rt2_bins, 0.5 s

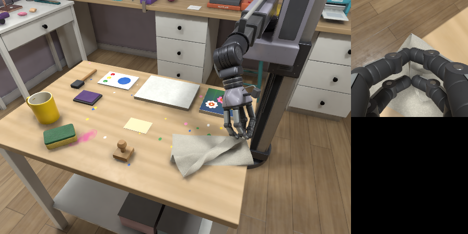R 35 762 826, -40 48 -78, 58 79 18, 0, tips 18 -3 146, 18 6 147, -18 9 146, -18 -6 146. Camera 72 1314 1340, 24 -71 -66, -94 -33 1

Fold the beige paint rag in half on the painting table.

0 125 115 114 101 117 141 255 128 128 128 128 128 128 128 128 128 128 128 128
